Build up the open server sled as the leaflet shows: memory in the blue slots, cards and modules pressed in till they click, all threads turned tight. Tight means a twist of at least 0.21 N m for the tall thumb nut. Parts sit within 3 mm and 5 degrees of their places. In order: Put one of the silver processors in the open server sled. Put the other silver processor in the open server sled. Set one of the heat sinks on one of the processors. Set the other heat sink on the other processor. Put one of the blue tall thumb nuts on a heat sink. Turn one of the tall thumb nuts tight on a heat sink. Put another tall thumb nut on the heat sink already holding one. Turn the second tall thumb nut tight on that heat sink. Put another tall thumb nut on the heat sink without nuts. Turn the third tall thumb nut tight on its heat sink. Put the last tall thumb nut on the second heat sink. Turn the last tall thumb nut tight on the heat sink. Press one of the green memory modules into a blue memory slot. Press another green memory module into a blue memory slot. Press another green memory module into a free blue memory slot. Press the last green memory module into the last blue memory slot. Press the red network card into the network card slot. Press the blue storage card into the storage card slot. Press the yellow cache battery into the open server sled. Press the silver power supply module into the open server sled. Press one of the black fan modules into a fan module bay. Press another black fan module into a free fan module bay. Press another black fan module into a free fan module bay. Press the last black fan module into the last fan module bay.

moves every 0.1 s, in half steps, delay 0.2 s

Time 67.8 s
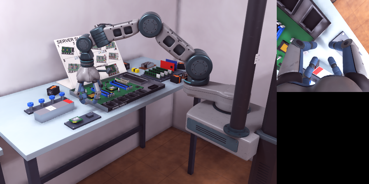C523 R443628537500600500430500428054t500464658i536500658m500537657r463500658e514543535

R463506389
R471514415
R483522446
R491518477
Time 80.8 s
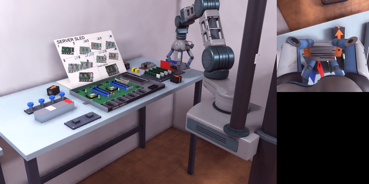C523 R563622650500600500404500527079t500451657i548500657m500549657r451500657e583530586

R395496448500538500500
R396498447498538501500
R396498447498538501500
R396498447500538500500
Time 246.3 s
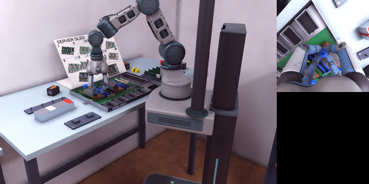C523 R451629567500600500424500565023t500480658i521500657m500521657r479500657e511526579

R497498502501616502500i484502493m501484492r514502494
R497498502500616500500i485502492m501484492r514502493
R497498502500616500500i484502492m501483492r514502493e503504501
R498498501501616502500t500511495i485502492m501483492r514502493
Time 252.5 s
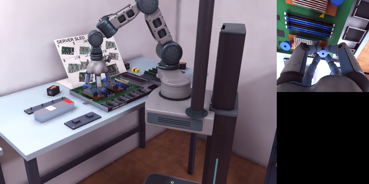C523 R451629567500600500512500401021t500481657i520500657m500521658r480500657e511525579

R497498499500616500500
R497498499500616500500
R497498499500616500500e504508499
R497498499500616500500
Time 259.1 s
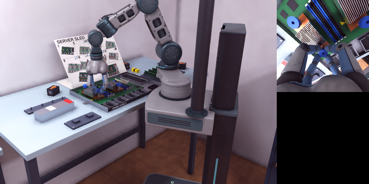C523 R451629567500600500570500429024t500480658i522500658m500523658r479500658e511525579

R499498498500616500500m500485493r514500493
R499498498500616500500
R499498498500616500500e504506499
R499498498500616500500
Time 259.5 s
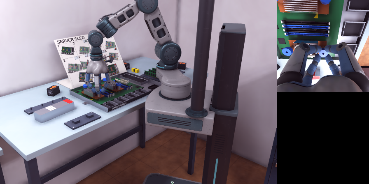C523 R451629567500600500494500400021t500481657i521500657m500521657r481500657e510524579

R499498498498616501500
R497498499498616501500
R497498499500616500500
R496498498500618500500
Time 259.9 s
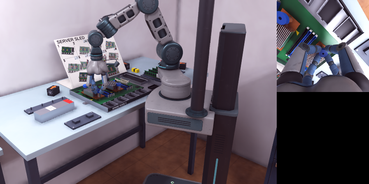C523 R451629567500600500422500437021t500481657i520500657m500521657r481500657e511525579

R496498498500618500500
R497498499499616503500e507506500
R497498499499616503500
R496496501498616501500
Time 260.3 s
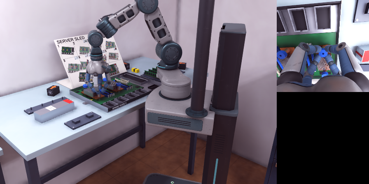C523 R451629567501600500401501516021t500481657i520500657m500521657r480500657e510525579

R496498501500616500500
R496498501500618500500
R496498501501618502500
R496498501498616501500
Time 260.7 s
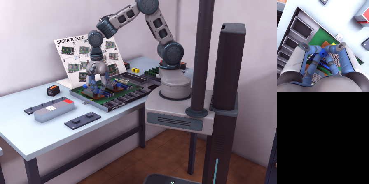C523 R451629567500600500445500584021t500481657i520500657m500521657r480500657e511526579

R497496502498616501500
R497496502500618500500e506506501
R497498502501618502500
R498498501501618502500
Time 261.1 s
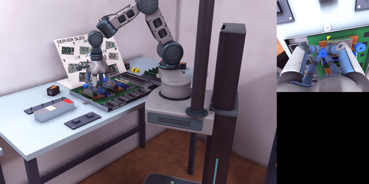C523 R451629567500600499526500597021t500481657i520500657m500521657r480500657e511525579

R498498501500616500500
R498496501500584500500
R498496501500538500500
hold
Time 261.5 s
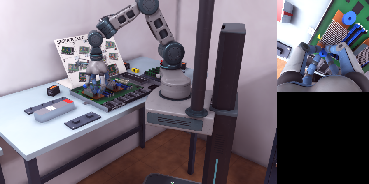C523 R451629567500600500588500547021t500481657i520500657m500521657r480500657e511526579

hold
Rt500507497i486500494m501487494r513500494
Rt500503498i494500497m500494497r506500497
Rt500499500i501500500m500501500r499500500
Rt500497500i503500500m500503500r497500500
Rt500496500i504500500m500504500r496500500
R501500502t500496500i504500500m500503500r496500500
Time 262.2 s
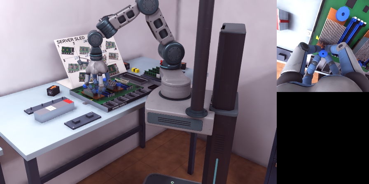C523 R451629567500600500592500540024t500480657i521500657m500523657r478500657e511526579

R501502502500500500500
Rt500497500i502500500
R502500499500498500500i502500500r499500500
R502500499500466500500t500498501r499500500
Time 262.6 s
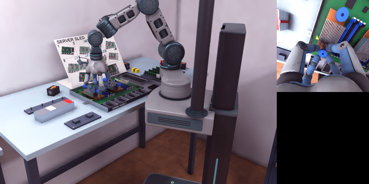C523 R451629567500600500592500540032t500476657i525500657m500526657r474500657e511526579

R500500500500422500500
R500500500500394500500
R500500500500384500500m500501500
R500500500500382500500
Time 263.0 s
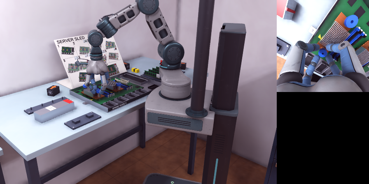C523 R451629567500600500572500569034t500473658i527500657m500526657r473500657e511526579

R500500500500382500500e504506499
R500500500500384500500
R502500499500384500500
R499500498500382500500
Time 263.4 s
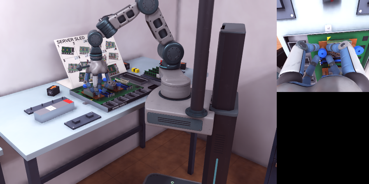C523 R451629567500600500496500600035t500473658i527500657m500527658r473500657e511526579

R498500501500382500500
R501498502500384500500
R500500500500384500500
R499500498500382500500
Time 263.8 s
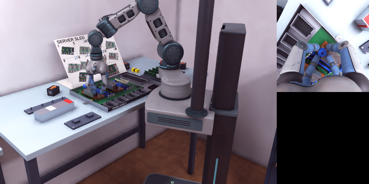C523 R451629567500600500423500564035t500473658i527500657m500527658r473500657e511525579

R500500500500382500500
R500500500500384500500
R500500500500384500500e503502501
R500500500500382500500
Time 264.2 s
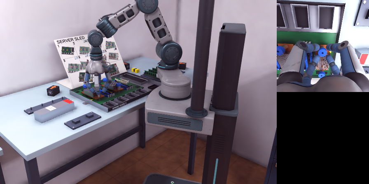C523 R451629567500600500401500485035t500473658i527500657m500527658r473500657e511525579

R500500500501382502500
R500500500501384502500
R500500500502384499500
R500500500502384499500
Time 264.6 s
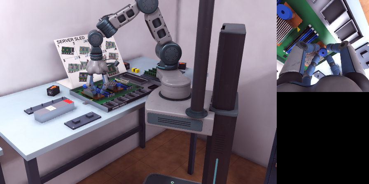C523 R451629567499600499445499416035t500473658i527500657m500527658r473500657e511525579

R500500500500382500500
R500500500500382500500
R500498500500384500500e506506498
R500500500500384500500
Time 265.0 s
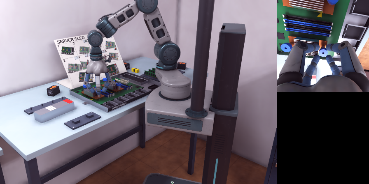C523 R451629567500600500526500403035t500473658i527500657m500527658r473500657e510524579

R503500501501384502500t500503500i498500500m500497500r502500500
R500500500501382502500t500506500i495500500m500495500r505500500
R500500500500386500500m500495500
R500500500500450500500t500506500i495500500m500495500r505500500
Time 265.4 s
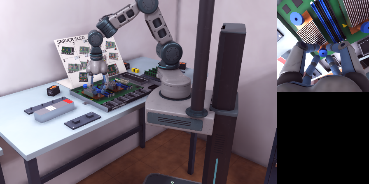C523 R451629567500600500589500455032t500475658i526500657m500526658r474500657e511525579

R500502500500540500500t500506500i495500500m500495500r505500500
R500502500500598500500t500501500i495500500m500499500r505500500
R500502500500614500500t500502499i497500499m500496498r503500499
R500502500500618500500t500506497i491500496m500490495r508500496
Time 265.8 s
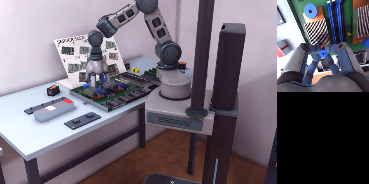C523 R451629567500600500594500466023t500481658i522500658m500523658r479500658e510524579

R500502500500618500500t500510495i486500492m500484492r513500493e504508499
R500500500500616500500t500511495i484500492m500483492r514500493
R502500499498616501500i484500492
R499500498497616499500r514500493
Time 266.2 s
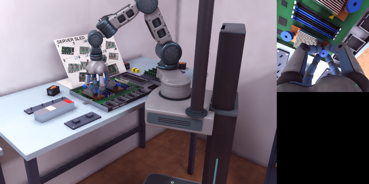C523 R451629567500600501538501408021t500482657i521500657m500521657r481500657e511525579

R499500498497616499500
R499500498500618500500
R498500497500618500500
R498500497500616500500
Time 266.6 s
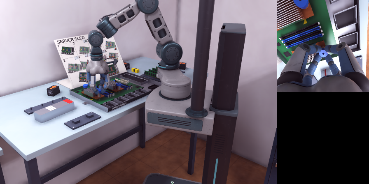C523 R451629567500600500457500410021t500482657i520500657m500521657r481500657e511525579

R496500498498616501500
R496500498498616501500e503506501
R496498498498616501500
R496498498500616500500
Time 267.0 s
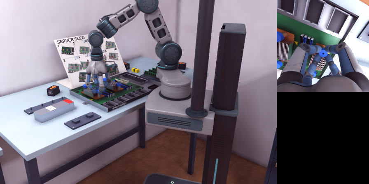C523 R451629567500600500404500472021t500481658i520500657m500521657r481500657e511525579

R494500499500616500500
R496500501498618501500
R496500501498618501500m501486493
R496500501498618501500
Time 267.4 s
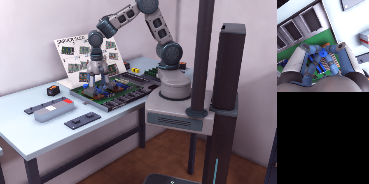C523 R451629567500600501414500551021t500481658i520500657m500521657r480500657e511525579

R496500501500616500500e504508499
R497500502500616500500
R497500502500618500500
R497500502498618501500
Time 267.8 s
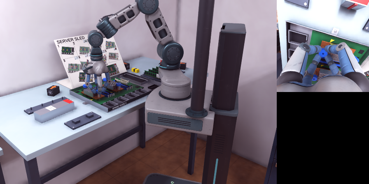C523 R451629567500600500481500598021t500481658i520500657m500521657r480500657e511526579

R497500502500618500500
R498498504500618500500
R499498503500616500500
R499498503500584500500
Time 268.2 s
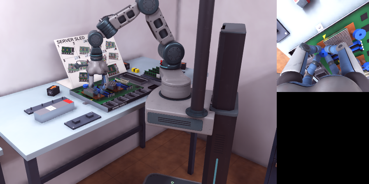C523 R451629567500600500560500580021t500482657i520500657m500521657r480500657e511526579

R499500503500538500500
R499500503500510500500
R501498502
hold
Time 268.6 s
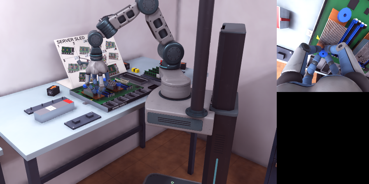C523 R451629567500600500590500543021t500482657i520500657m500521657r480500657e511526579

Rt500506497i491500496m500490496r510500496
Rt500502499i498500499m500498499r502500499
R499496503500484500500t500498500i502500500m500502500r498500500
R499498503500440500500t500497500i503500500m500504500r496500500
R500498500500400500500t500492500i506500500m500506500r494500500e503502501
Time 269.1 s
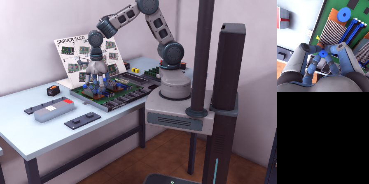C523 R451629567500600500590500543023t500481658i521500657m500522658r479500658e511526579

R502500499500382500500t500492499m500506499r494500499
R500500500500378500500m500502499
R500500500500376500500t500499500m500499500r499500500
R500500500500376500500m500499500
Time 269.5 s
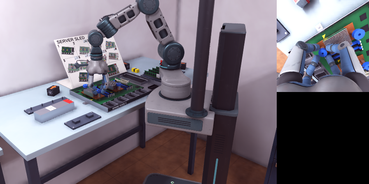C523 R451629567500600500542500591036t500473657i526500657m500528657r473500657e512526579

R500500500500378500500
R500500500500378500500r501500500
R500500500500378500500e500502500
R500500500501378502500
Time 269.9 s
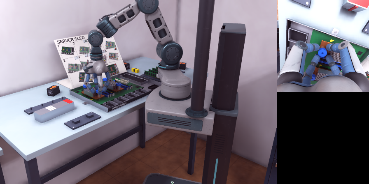C523 R451629567500600499456500590036t500473658i527500657m500527657r472500658e511525579

R500500500501378502500
R499500498502378499500
R500500500502378499500
R500500500500378500500
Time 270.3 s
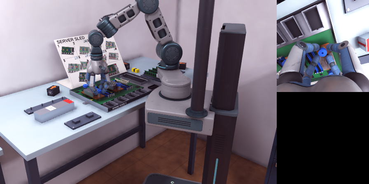C523 R451629567499600500403499523036t500473658i527500657m500527657r473500658e511525579

R500500500500378500500e504506499
R500500500500378500500
R503500501500378500500
R500500500500378500500
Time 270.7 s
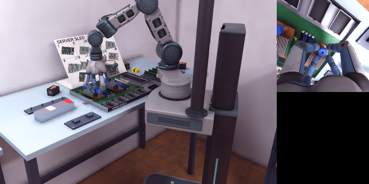C523 R451629567500600500420500440036t500473658i527500657m500527657r473500658e511525579

R497500499501378502500
R500498500501378502500
R500500500500378500500
R500500500500378500500
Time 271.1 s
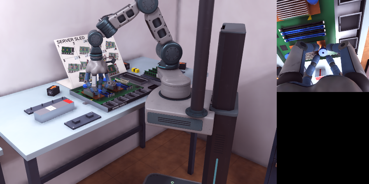C523 R451629567500600500495500400036t500473658i527500657m500527657r473500658e511525579

R500500500500378500500
R500500500501378502500t500505500i495500500m500496500r505500500e504502499
R500500500501378502500
R502500499500404500500t500505500m500496500r505500500
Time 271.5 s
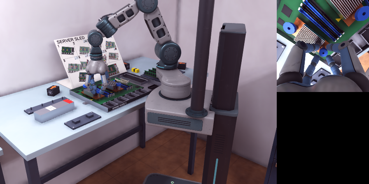C523 R451629567500600499574500432035t500473658i527500657m500527657r473500658e510524579

R500500500500488500500t500505500i495500500m500496500r505500500
R500502500500568500500t500505500i495500500m500496500r505500500
R500500500500606500500t500505500i501500500m500501500r505500500
R500500500500612500500t500502499i497500499m500497499r503500499
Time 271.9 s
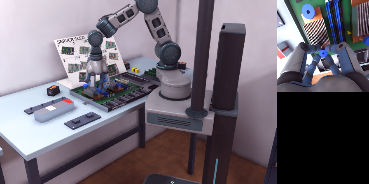C523 R451629567500600500593500464025t500480658i522500658m500523657r479500658e510524579

R500502500500610500500t500505497i490500495m500491496r509500495e502504499
R502502499500610500500t500508495i483500492m500485493r514500492
R502500499499612498500t500510495i482500492m500484493r515500492
R499500498499612498500i484500492
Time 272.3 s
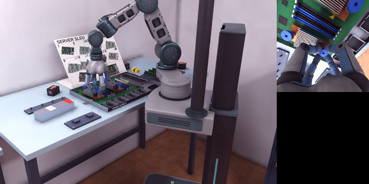C523 R451629567499600500540500408022t500481657i522500658m500522657r481500658e511524579

R499500498500610500500m500486493r514500493
R499500498500610500500e504506499
R499500498500612500500
R499498498498612501500
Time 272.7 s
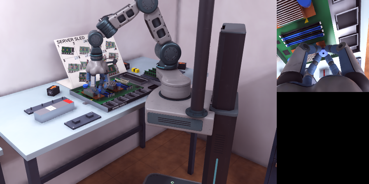C523 R451629567500600500462500407021t500481657i521500657m500521657r481500657e510524579

R498500497498610501500
R498498497500610500500
R496498498500610500500
R496500498498612501500
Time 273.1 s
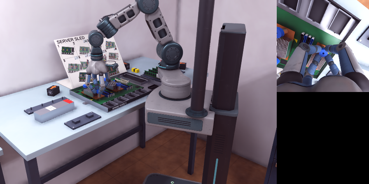C523 R451629567500600500407500462021t500481657i521500657m500521657r481500657e511525579

R496498498498612501500
R494498499498606501500e503508501
R494498499500590500500
R496498501499576503500m501487494
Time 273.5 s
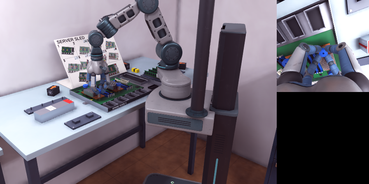C523 R451629567500600500408500540021t500481657i521500657m500521657r481500657e511525579

R496498501498568501500
R496498501498566501500
R496498501500566500500
R496498501501568502500
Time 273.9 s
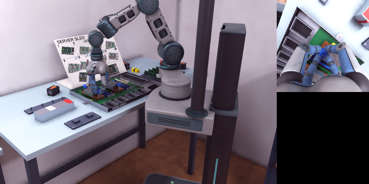C523 R451629567500600500442500582021t500481657i521500657m500521657r481500657e511526579

R496498501501568502500
R496498501500568500500
R496498501498568501500
R497498502499560503500
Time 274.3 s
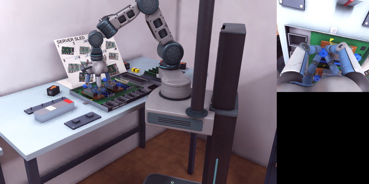C523 R451629567500600500486500599021t500481657i521500657m500521657r481500657e511526579

R497498502501536502500m501486494
R497498502500514500500m501485493
Rm501485493
hold
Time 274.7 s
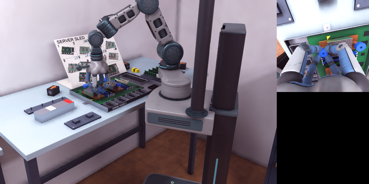C523 R451629566500600500518500598022t500482657i520500657m500522657r480500657e511525579

Rt500508496i486500494m501487494r514500493
Rt500504498i494500497m501494497r506500497
Rt500499500i501500500m500501500r499500500
Rt500497500i503500500m500503500r498500500
Rt500496500i505500500m500504500r496500500
R498500501500502500500t500494500i506500500m500506500r495500500
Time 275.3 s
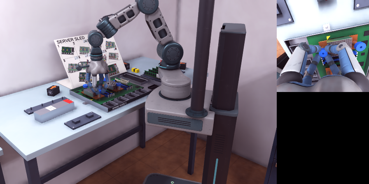C523 R451629567500600500519500598025t500480657i521500657m500523657r478500658e511525579

Rt500494500i503500500m500502500r495500499
Rt500497500r498500499
hold
R503484505500498500500
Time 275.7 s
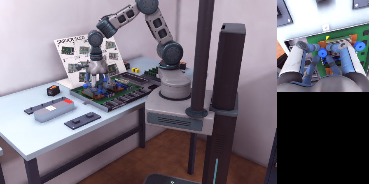C523 R451629567500600500520500598036t500473657i526500657m500527657r473500658e511525579

R508464509500494500500t500502500i498500500m500498500r501500500
R525458529500482500500t500505500i496500500m500496500r504500500
R546466553500468500500i496500500m500496500
R563478571500458500500t500505500i496500500m500496500r504500500
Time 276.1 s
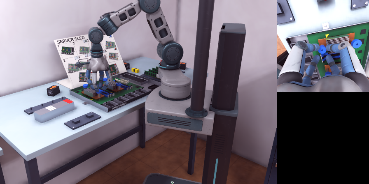C523 R452624568500600500517500599033t500474657i526500657m500526657r473500657e513524579

R570488578500452500500i497500500m500496500r504500500
R570494581502450499500t500502499i497500499m500497499r503500499
R570498581502452499500t500501500i499500500m500499500r500500501
R570500581501452497500t500502499i497500499m500497499r502500499
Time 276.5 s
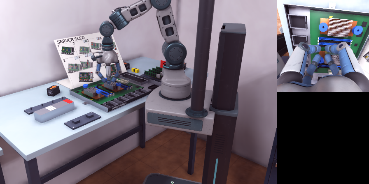C523 R465620583499600500486500599023t500480657i521500657m500521657r478500657e527521584

R571500580499452498500t500506498i492500497m500492497r508500497
R570500581500450500500t500500501i500500501m500500501r500500501
R570500581502450499500t500498501r499500501
R568500579502450499500i504500502r497500502
